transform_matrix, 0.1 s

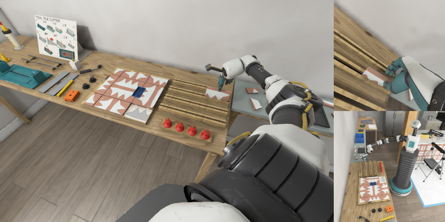R 368 -723 114, 0 0 -100, 50 -87 0, 22, tips 15 28 124, 23 65 126, 6 66 125, -10 40 66, -22 39 60. Base. Head -40 50. Camera 50 -57 706, 49 -41 -77, -64 -77 0
matrix: 0.865 0.502 -0.001 0.368 0.502 -0.865 -0.001 -0.723 -0.002 0.000 -1.000 0.114; gripper: 0.022; thumb: 0.015 0.028 0.124; index: 0.023 0.065 0.126; middle: 0.006 0.066 0.125; ring: -0.010 0.040 0.066; little: -0.022 0.039 0.060
base: 0.000 0.000 0.000
head: -0.698 0.871

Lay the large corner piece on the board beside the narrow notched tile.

matrix: 0.865 0.502 -0.001 0.369 0.502 -0.865 -0.001 -0.723 -0.001 0.001 -1.000 0.098; gripper: 0.015; thumb: 0.015 0.033 0.124; index: 0.023 0.059 0.126; middle: 0.006 0.061 0.125; little: -0.021 0.040 0.059
